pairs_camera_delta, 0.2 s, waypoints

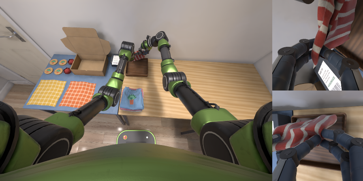R 56 -337 904, -23 10 97, 97 8 22, 0, tips 0 -2 145, 12 16 143, -12 10 148. L -44 -332 904, 1 -50 87, 14 86 49, 0, tips 0 7 145, 12 -5 147, -12 -5 147. Base. Head 0 63. Camera 828, 0 -45 -89

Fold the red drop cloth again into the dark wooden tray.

R: position x=+1 y=+0 z=+20 rotation rx=+1.6 ry=+0.5 rz=+0.3 thumb thumb_x=+0 thumb_y=+28 thumb_z=-20 index index_x=+0 index_y=-9 index_z=-3 middle middle_x=+0 middle_y=-31 middle_z=-15 | L: position x=-2 y=+0 z=+19 rotation rx=+0.8 ry=+0.0 rz=+0.0 thumb thumb_x=+0 thumb_y=-30 thumb_z=-19 index index_x=+0 index_y=+24 index_z=-13 middle middle_x=+0 middle_y=+24 middle_z=-14 | base forward=+0 left=+0 turn_left=+0.0
